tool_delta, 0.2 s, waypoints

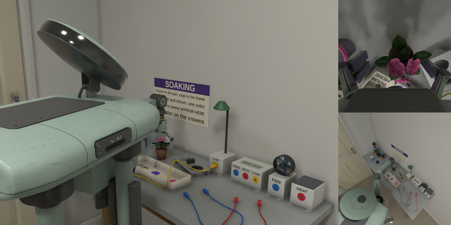R -54 543 1519, 0 100 0, 99 0 -15, 120. Base. Camera 603, 0 23 97, 100 0 0

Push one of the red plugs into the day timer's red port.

R500500435500500500500 B500500500
